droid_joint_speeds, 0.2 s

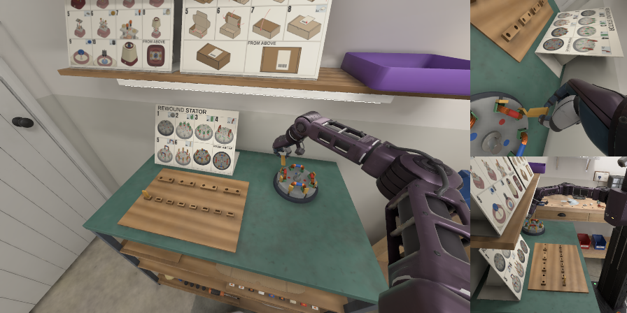R joints 88 49 -88 76 84 -61 -31, 614 -276 1002, 13 -37 -92, 62 75 -21, 5, tips 12 26 104, 13 52 105, 6 37 56, -8 35 50, -18 34 45. Torso joints 684. Base. Head -7 39. Camera 136 -14 1416, 77 -10 -63, -13 -99 0

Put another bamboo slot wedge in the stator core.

[0.02, 0.05, -0.02, -0.71, 0.30, -0.04, -0.70, 1.00, 0.000, 0.000, 0.000, 0.000, 0.000, 0.000, 0.000, 0.000, 0.000, 0.000, 0.000, 0.000, 0.000, 0.000, 0.000, 0.016, 0.000, 0.000, 0.00, 0.00, 0.00]
